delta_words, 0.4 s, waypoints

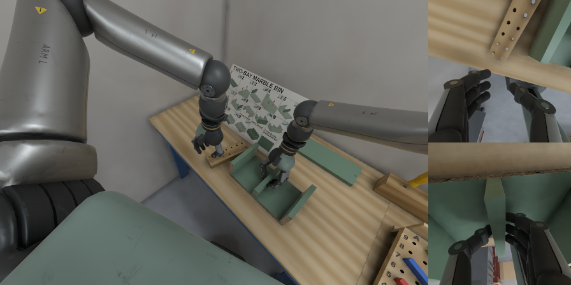R 220 583 288, -25 92 -29, 67 -5 -74, 17, tips 0 -19 145, 23 16 147, 0 15 147, -23 15 147. L -22 482 356, -8 99 7, 77 11 -63, 32, tips 0 26 145, 23 -24 147, 0 -24 147, -23 -24 146. Base. Camera 637, 0 77 64, 100 0 0

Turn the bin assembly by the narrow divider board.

R right 0 tipright 1 close 8t500509497i500495499m500494499r500495498 L right 0 tipaway 0 close 1t500500499i500500499m500501500r500500500 B500500500
